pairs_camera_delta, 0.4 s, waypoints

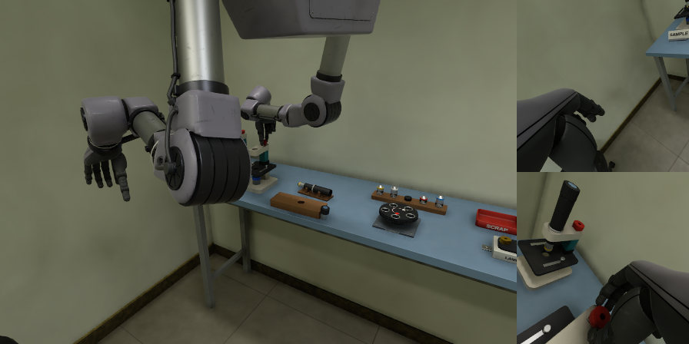R 20 -133 1315, 5 93 37, 21 -37 90, 31, tips 15 24 124, 22 69 125, 5 70 125, -12 43 56, -28 40 51. L -340 40 757, 5 92 39, 60 28 -75, 96, tips 15 12 123, 26 -105 124, 5 -106 125, -16 -106 122, -40 -102 103. Base. Camera 561, -4 -93 -37

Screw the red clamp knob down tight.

R: position x=+0 y=+1 z=-1 rotation rx=-2.4 ry=-48.1 rz=-19.5 grip=+2 thumb thumb_x=+0 thumb_y=-1 thumb_z=+0 index index_x=+0 index_y=+1 index_z=+0 middle middle_x=+0 middle_y=+0 middle_z=+0 ring ring_x=+0 ring_y=-2 ring_z=+8 little little_x=+0 little_y=-2 little_z=+8 | L: position x=+0 y=+0 z=+0 rotation rx=+0.0 ry=+0.0 rz=+0.1 | base forward=+0 left=+0 turn_left=+0.0
